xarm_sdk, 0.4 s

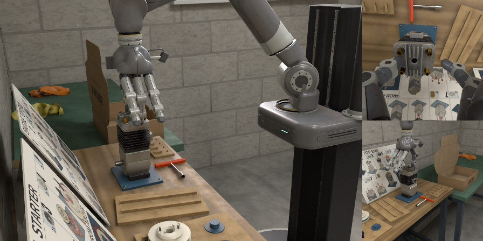R 643 70 1050, 0 2 -100, -1 100 2, 75, tips 0 -51 176, 30 125 157, 0 47 178, -30 124 157. Base. Camera 897 1036 1364, -35 -88 -33, -92 38 -2
arm.set_servo_cartesian([642.5, 70.0, 1050.0, 179.1, 0.3, -179.7])
arm.set_gripper_position(419)
arm.move_thumb(0.0, -51.1, 175.6)
arm.move_index(30.3, 124.9, 156.8)
arm.move_middle(0.0, 47.2, 177.8)
arm.move_ring(-30.3, 124.3, 156.7)
base.move(0.0, 0.0, 0.0)

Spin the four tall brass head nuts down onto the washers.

arm.set_servo_cartesian([597.7, 41.2, 1050.3, 179.1, 0.0, -179.9])
arm.set_gripper_position(411)
arm.move_thumb(0.0, -49.4, 175.5)
arm.move_index(30.3, 125.1, 157.0)
arm.move_middle(0.0, 47.8, 177.8)
base.move(-0.1, 0.0, 0.0)
